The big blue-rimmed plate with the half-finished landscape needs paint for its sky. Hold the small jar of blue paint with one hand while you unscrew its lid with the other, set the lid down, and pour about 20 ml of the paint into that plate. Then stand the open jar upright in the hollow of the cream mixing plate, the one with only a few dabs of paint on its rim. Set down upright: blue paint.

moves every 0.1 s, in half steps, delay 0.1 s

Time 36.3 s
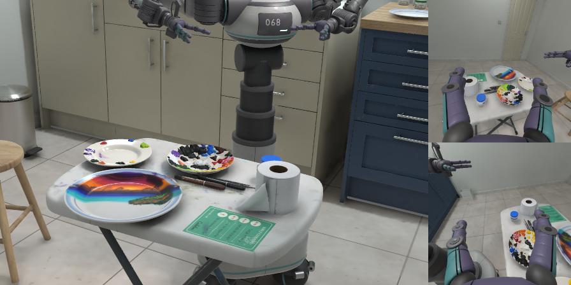C522 R491584645582529450447502415083t500450596i508549597m492549597e445569721 L566578638428507431431496572083t500550596i508451597m492451597e624534693

hold
R500502498504500498500
R502504492508498494500 L498502498498496500500
R504510482518494490500 L496506496494492502500
R506518472530492484500 L496510494492488504500
R512528462542490480500 L494514492490484506500
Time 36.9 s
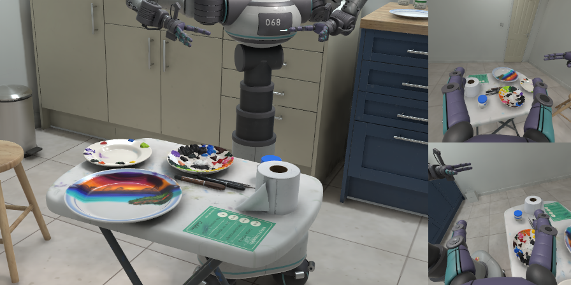C522 R491586642585529455450513414083t500450596i508549597m492549597e443568717 L565579638431504428428497569083t500550596i508451597m492451597e623535691

R518536452554488478500 L492518490488480506500
R524542446562486480500 L492520488486476506500
R532546444568484486500 L490522486484474506500
R540550446570486496500 L490522486484474506500
R546552448570486504500 L490522486484472506500
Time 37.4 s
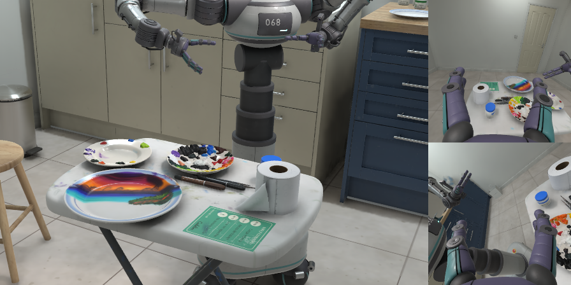C522 R498597629594531484466565432083t500450596i508549597m492549597e438568689 L563584634447491415415500553083t500550596i508451597m492451597e619542679

R550552450568488514500 L492522486486472508500
R550550452566490524500 L492520488486474508500
R550544454562494534500 L492518490488478506500
R552538454556496542500 L492514492490482504500
R550530454548502552500 L496510494492488502500
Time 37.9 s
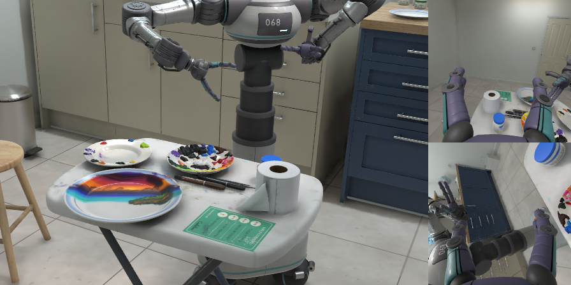C522 R512612615583553520451585480083t500450596i508549597m492549597e451578654 L561590630471476407405500530083t500550596i508451597m492451597e610558666

R548522452540506560500 L498506496496492502500
R546506450530512564500 L498502498
R548492448518516566500 L500502500498498500500
R550474448506522566500 L500500500
R554458448496524564500 L500498500500500500500
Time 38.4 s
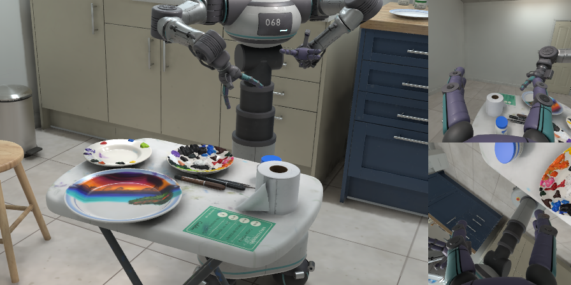C522 R524614603549582529413550505083t500450596i508549597m492549597e470575638 L561591630475474407403500526083t500550596i508451597m492451597e609561665

R556446454486526558500
R560438462478526552500
R556438470476522542500e598460500
R548444480478518532500
R534458488484514522500
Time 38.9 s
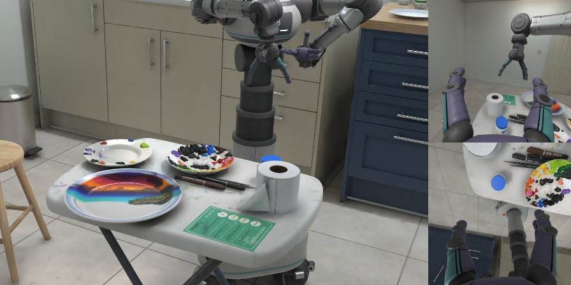C522 R539597591506600506403505524083t500450596i508549597m492549597e503559633 L561591630475474407403500526083t500550596i508451597m492451597e609561665

R522472494488508512500
R512486498494504506500
hold
hold
hold
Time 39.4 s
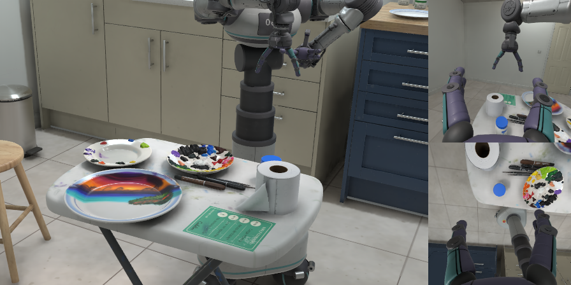C522 R542594590500600500404500528083t500450596i508549597m492549597e509557634 L561591630475474407403500526083t500550596i508451597m492451597e609561665

R500502500 L500504500
R500510500e500512500 L500512500e498510500
R500524500e498526500 L500522502e498522500
R500534502e498534500 L500532502e500532500
R500542502e496538500 L500542500e498542500
R500548500e496542498 L500548500e498548498
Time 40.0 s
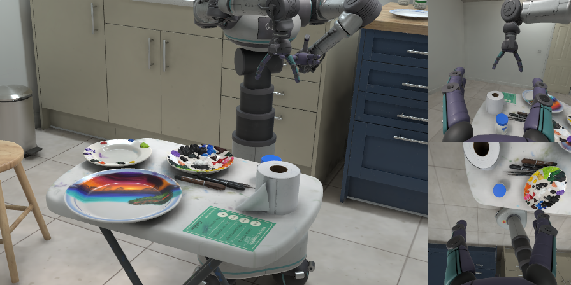C522 R542600590500600500404500528083t500450596i508549597m492549597e508564634 L561597630475474407403500526083t500550596i508451597m492451597e608568665

R500538500e498536500 L500538500e500538498
R500534500e498534500 L500534500e500534500
R500530500e500532500 L500530502e498530502
R500530500e500532500 L500532502e500532500
R500530500e500530500 L500530500e500530502
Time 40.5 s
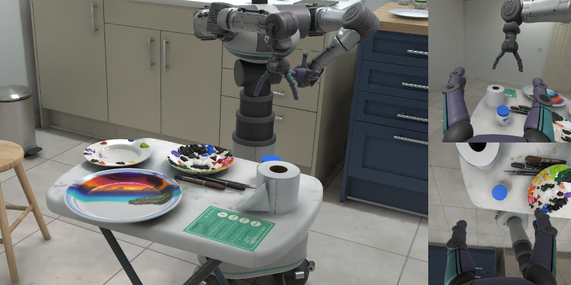C522 R542609590500600500404500528083t500450596i508549597m492549597e508572634 L561607630475474407403500526083t500550596i508451597m492451597e608576664

R500532500e498532500 L500532500e500532502
R500530502e498530500 L498530500e500532500
R500528502e500530502 L500528500e500530502
R500534500e500536502 L500534500e500534502
R500536500e500538500 L500536502e500538500
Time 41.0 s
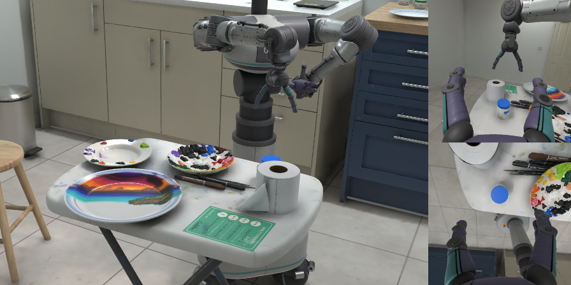C522 R542619590500600500404500528083t500450596i508549597m492549597e508583634 L561616630475474407403500526083t500550596i508451597m492451597e608586664

R500534500e498534500 L500536502e500536500
R500530500e500532500 L500530500e500530500
R500530500e500530500 L500530500e500530500
R500528500e500528502 L500528500e500528502
R500530500e498532502 L500530500e500530502
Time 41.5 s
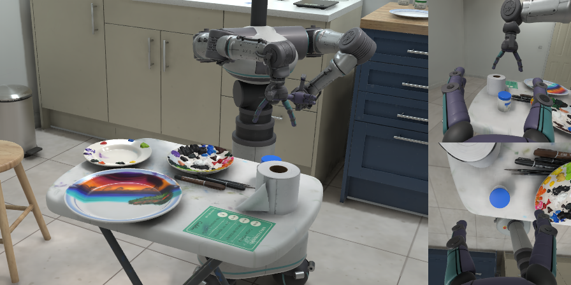C522 R542628590500600500404500528083t500450596i508549597m492549597e508591634 L561625630475474407403500526083t500550596i508451597m492451597e608595664

R500532502e498534500 L500532500e500532500
R500534502e498534500 L500532500e500534500
R500530500e500532502 L500530502e500532502
R500530500e500532502 L500532502e500532502
R500528500e502532502 L500528500e502530502
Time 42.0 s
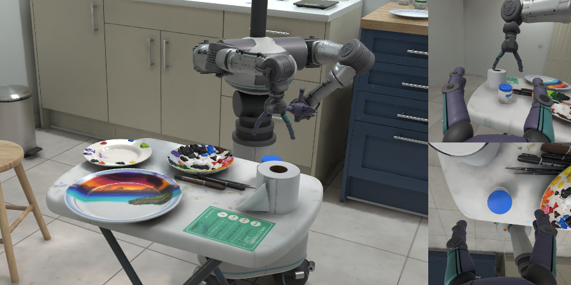C522 R542636590500600500404500528083t500450596i508549597m492549597e508599634 L561633630475474407403500526083t500550596i508451597m492451597e608602664

R500518500e502526502 L500518500e502522504
R500506500e502516504
Re502502504
hold
hold
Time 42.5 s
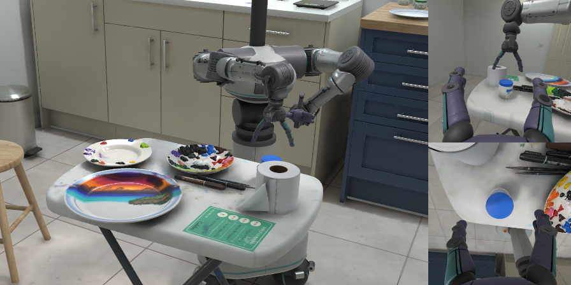C522 R542640590500600500404500528083t500450596i508549597m492549597e509604634 L561637630475474407403500526083t500550596i508451597m492451597e609607665

hold
R500508500t500502500i500498500m500498500
R500514500t500505500i500495500m500495500
R500524500498500500500
R500534500t500504500i500496500m500496500
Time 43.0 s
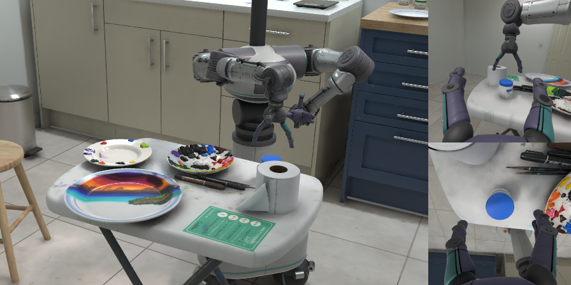C522 R542642590500600500404500528081t500453596i508546597m492546597e508605634 L561637630475474407403500526083t500550596i508451597m492451597e609607665

R498538500t500504500i500496500m500496500
R498536500t500504500i500496500m500496500
R500530500
R500522500t500503500i500498500m500498500
R500516500t500517501i500486501m500486501
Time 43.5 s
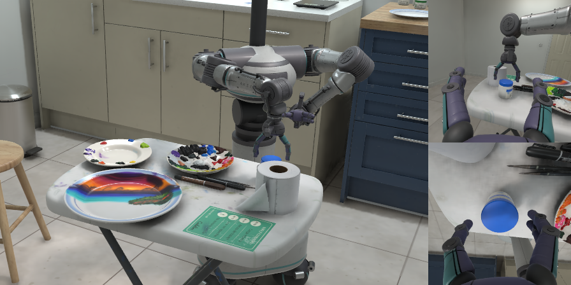C522 R542650590500600500404500528070t500459596i508540597m492540597e506608633 L561637630475474407403500526083t500550596i508451597m492451597e609607665

R500510500t500500499i500499500m500499500
Rt500508500i500493500m500493500
Rt500492499i500506499m500506499
Rt500496499i500501499m500501499
Rt500499499i500499499m500499499
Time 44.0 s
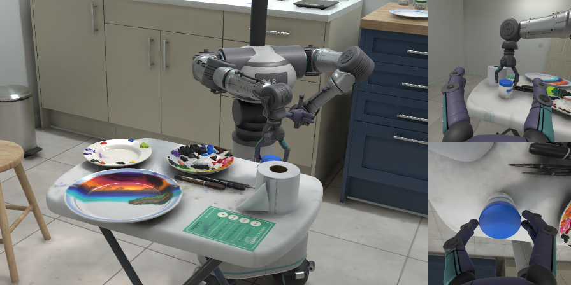C522 R542653590500600500404500528057t500466597i508534598m492534598e506609633 L561637630475474407403500526083t500550596i508451597m492451597e608607665

Rt500506500
Rt500507500i500495500m500495500
Ri500495500m500495500
Ri500495500m500495500
Ri500495500m500495500
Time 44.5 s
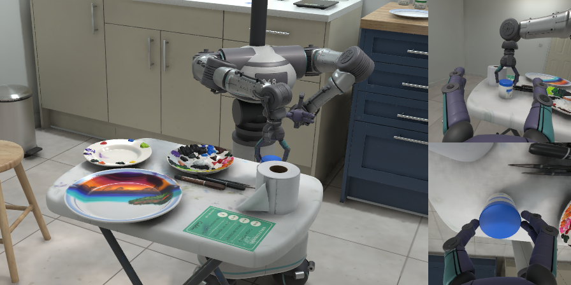C522 R542653590500600500404500528051t500468596i508531597m492531597e506609633 L561637630475474407403500526083t500550596i508451597m492451597e608607665

Rt500497500i500495500m500499500
Rt500506500i500494500m500494500
Rt500525495i500483497m500482497
Rt500539485i500473492m500470491
Rt500541481i500468489m500468489
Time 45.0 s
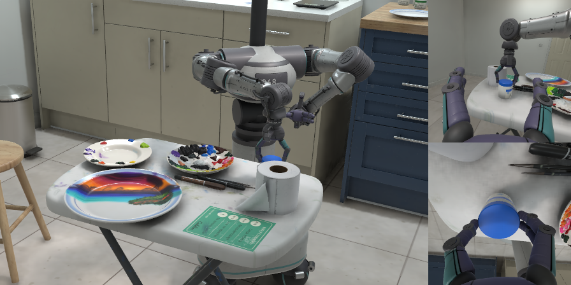C522 R542653590500600500404500528048t500469596i508527597m492528597e506609633 L561637630475474407403500526083t500550596i508451597m492451597e608607665

Rt500541479i500466487m500465487
Ri500465486m500465486
hold
hold
R500492500
R500484500
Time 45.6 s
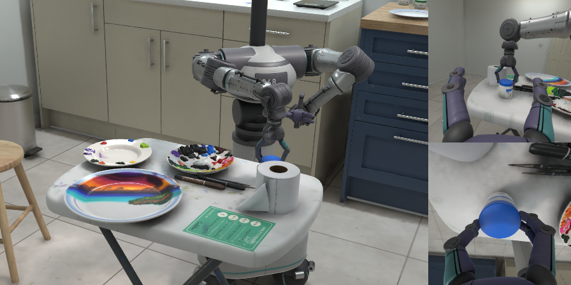C522 R542653590500600500404500528045t500471596i508528597m492527597e506608633 L561637630475474407403500526083t500550596i508451597m492451597e608607665

R502472502
R504462508500498500500
R510454520500496500500e494482502
R518452530500494500500
R528454544500490500500
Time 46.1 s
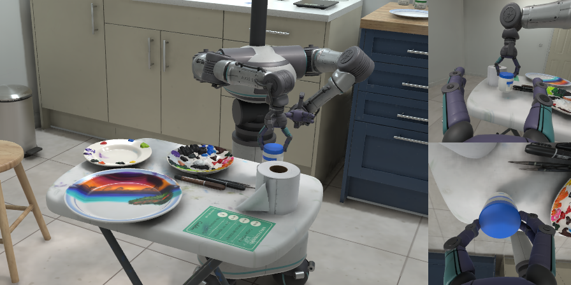C522 R544643594500600500403500525045t500471596i508528597m492527597e505604634 L561637630475474407403500526083t500550596i508451597m492451597e608607665

R536456556500488500500
R538458562500488500500
R538460564500488500500
R534464558500490500500
R530470548500490500500
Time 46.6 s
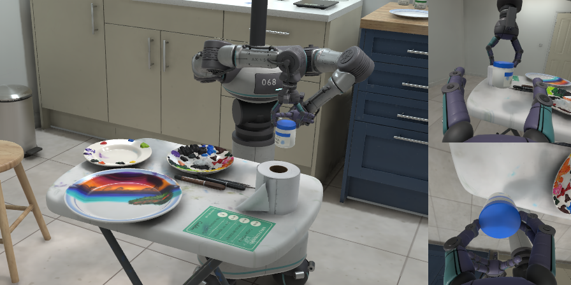C522 R553633608500600499401500516045t500471596i508528597m492527597e505597636 L561637630475474407403500526083t500550596i508451597m492451597e608607665

R522478534
R512486520502496500500
R504492510
hold
hold
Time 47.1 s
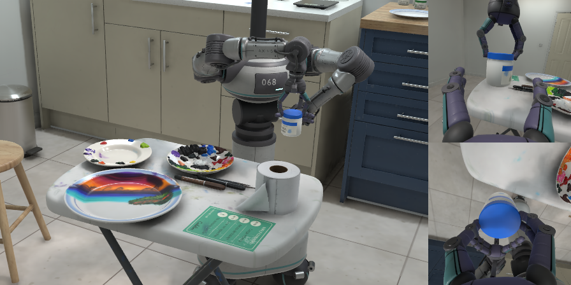C522 R557628615500600500401500511045t500471596i508528597m492527597e507593638 L561637630475474407403500526083t500550596i508451597m492451597e608607665

R500500500
L498500498
L496500492
L494498482
L490496466
L486496454t500498500i500502500m500502500
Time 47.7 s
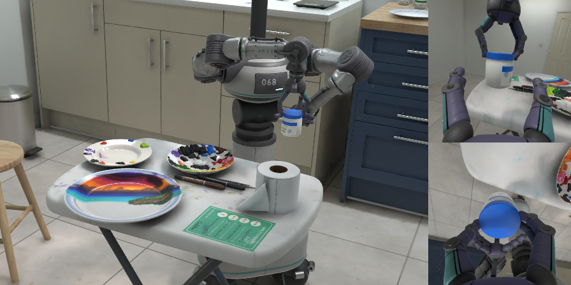C522 R557629615500600500401500511045t500471596i508528597m492527597e507593638 L560637627475474407403500526083t500550596i508451597m492451597e607607665

L484498450t500495500i500505500m500505500
L486498454t500492500i500508500m500508500
L488498458t500495500i500505500m500505500
L490498462t500495500i500505500m500505500
L490500468t500494500i500506500m500506500
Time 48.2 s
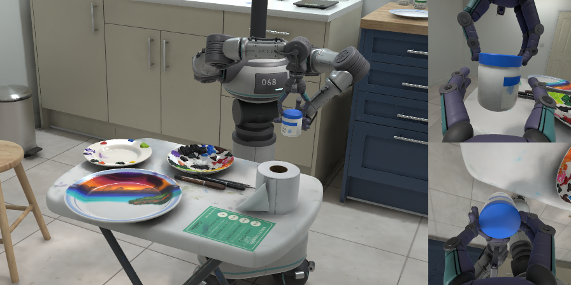C522 R557629615500600500401500511045t500471596i508528597m492527597e507593638 L557637615475474407403500526074t500543596i508458597m492458597e605607663

L492500476t500491500i500509500m500509500
L496500484t500491500i500511500m500511500
L498500490t500492500i500510500m500510500
Lt500494500i500504500m500504500
Lt500498500i500500499m500500499
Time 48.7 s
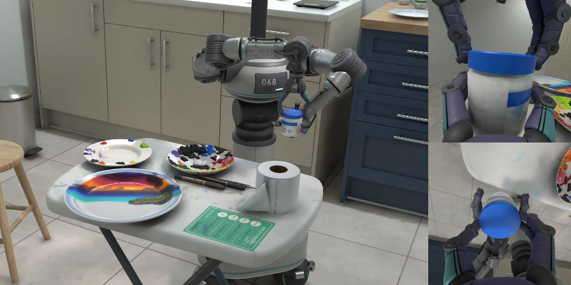C522 R557629615500600500401500511045t500471596i508528597m492527597e507593638 L555637609475474407403500526050t500532596i508470597m492470597e602608662

Lt500496500i500508499m500508499
Lt500481496i500519496m500519496
Lt500466487i500531491m500531491
Lt500464480i500531487m500531487
Lt500472483i500525489m500523490
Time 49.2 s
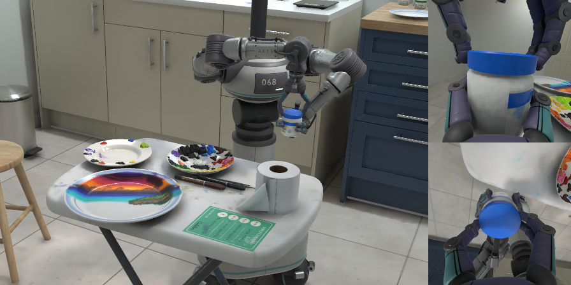C522 R557629615500600500401500511045t500471596i508528597m492527597e507593638 L555637609475474407403500526022t500518594i508484595m492485594e602608662

Lt500469479i500528486m500524489
Lt500470480m500524490
hold
hold
R500498498498488498500
R500498498498476498500
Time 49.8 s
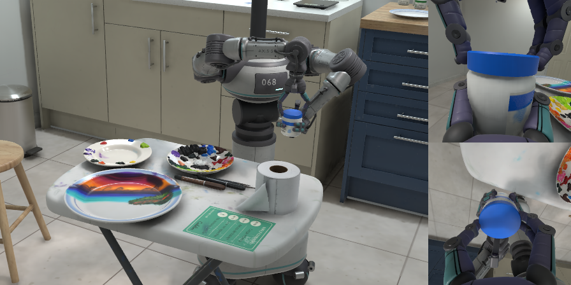C522 R557629615500600500400500508045t500472596i508528597m492527597e507593638 L555637609475474407403500526018t500517594i508487595m492489594e602608662

R500498500500466500500
R500498500500458500500
R500498500500446500500
R500498498500434500500
R500498498500420500500
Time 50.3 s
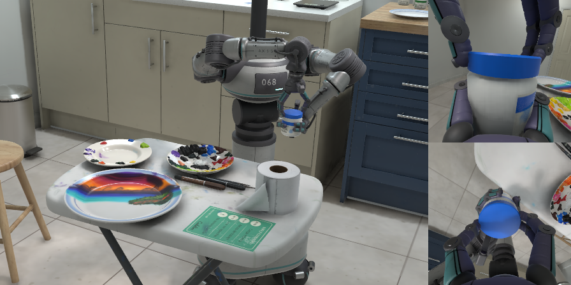C522 R557629615500600500403500475045t500472596i508527597m492527596e507593638 L555637608477474406403500524016t500516594i508488594m492490593e602608662

R500498498500408498500
R500498498500398498500e498512494 Lm500521491
R502498498500394500500
R500498498500392500500 L498500504
R500498500500392498500e500512494
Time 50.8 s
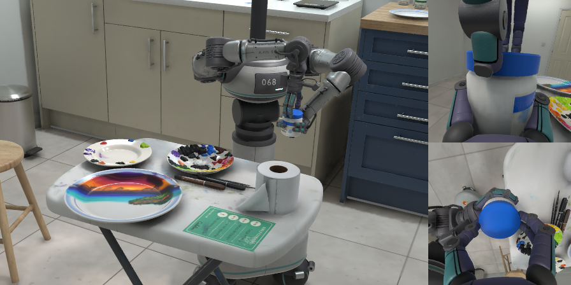C522 R557628615499600500457500410045t500471596i508527597m492527596e507595637 L555637608475475406403500526016t500516594i508488594m492490593e602608662

R500498500500392498500
R500498498500392500500
R502498498500394500500e504508498
R502498498500394500500
R500498500500394500500
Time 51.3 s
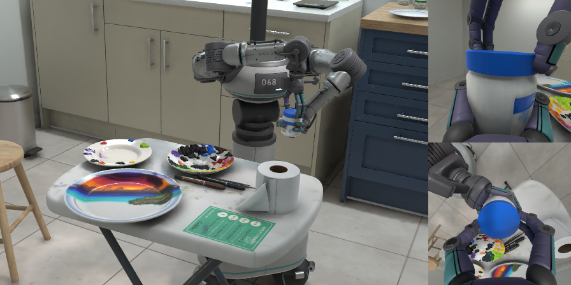C522 R557628615500600500560500420045t500471595i508527597m492526596e507597636 L555637609475474407403500526016t500516594i508488594m492490593e602608662

R500498500500392500500
R500498500500392500500
R502498498500394500500
R500496498500394500500
R500496500500394498500
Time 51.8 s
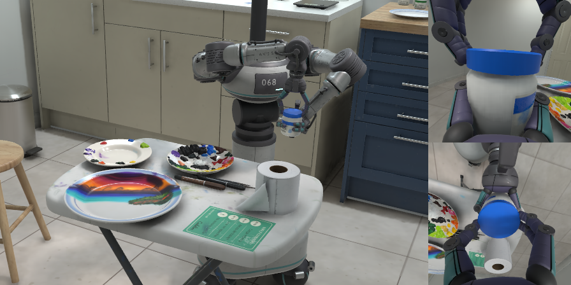C522 R557628615499600500600501505044t500471595i508527597m492526596e507597636 L555637609475474407403500526016t500516594i508489594m492490593e602608662

R500498500500394498500
R500498500500392500500e500492502 Li500526485m500520492
R500496498500392500500
R500498498500394500500
R500498498500394500500
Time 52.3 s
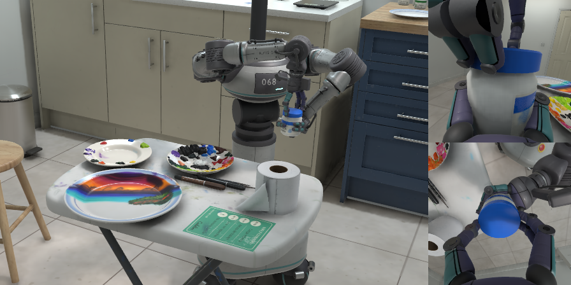C522 R557628615500600500551500586044t500471595i508527597m492527596e507597636 L555637609475474407403500526016t500516594i508489594m492490593e602608662

R500498500500392500500
R500498500500392500500
R500496498500394500500
R500498498500394500500
R500498498500398500500
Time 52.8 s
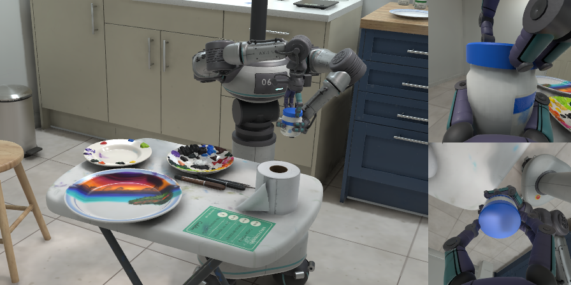C522 R557628615500600500456500590045t500472595i508527596m492527596e507597636 L555637609475474407403500526016t500516594i508489594m492490593e602608662

R500496498500422500500
R500492500500448498500
R500490500500474498500
R500492498
R500494500500498500500
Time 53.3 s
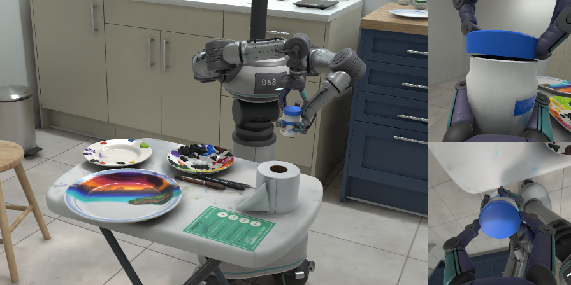C522 R557626614500600500424500564045t500471595i508527596m492527596e508596636 L555637609475474407403500526015t500516594i508489594m492490593e602608662

hold
hold
hold
R500494500 Li500525484
R500488500
R498480500500506500500
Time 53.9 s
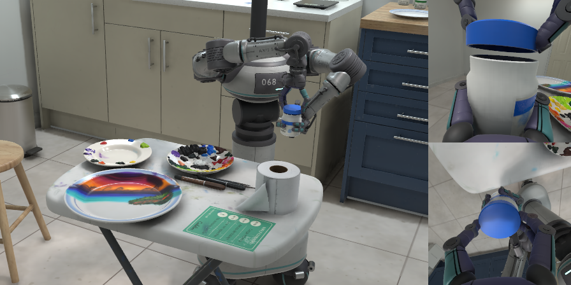C522 R557625614500600500423500564045t500471595i508527596m492527596e508596637 L555637609475474407403500526015t500516594i508489594m492490593e602608662

R494474498498514500500
R490476492498528500500
R484480488500544500500
R478488484500558500500
R474494480500570500500e486484506 L500498500500498500500
